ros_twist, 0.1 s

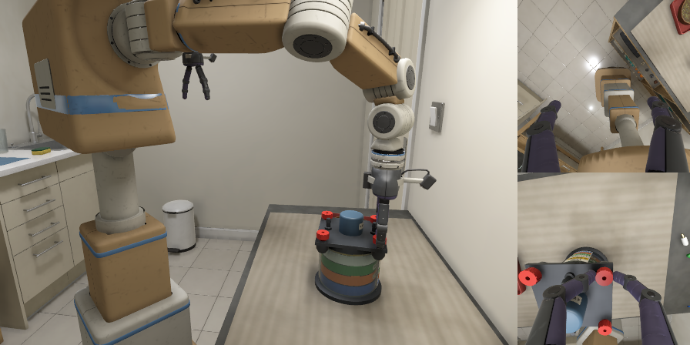R 332 -577 169, 0 1 -100, -87 -50 0, 21, tips 0 -19 146, 0 19 147. L 327 117 444, 0 0 -100, 0 -100 0, 126, tips 0 75 146, 0 -74 147. Base. Camera -247 -875 467, 63 73 -25, 76 -65 -2

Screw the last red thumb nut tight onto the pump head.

right_twist: {linear: {x: -0.007, y: -0.004, z: 0.002}, angular: {x: 0.01, y: 0.02, z: -0.46}}
right_gripper: {position: 0.005}
right_thumb: {thumb_x: 0.000, thumb_y: 0.047, thumb_z: -0.019}
right_index: {index_x: 0.000, index_y: -0.079, index_z: -0.028}
left_twist: {linear: {x: 0.000, y: 0.000, z: 0.000}, angular: {x: 0.00, y: 0.00, z: 0.00}}
left_gripper: {position: 0.126}
left_thumb: {thumb_x: 0.000, thumb_y: 0.000, thumb_z: 0.000}
left_index: {index_x: 0.000, index_y: 0.000, index_z: 0.000}
cmd_vel: {linear: {x: 0.000, y: 0.000}, angular: {z: 0.00}}
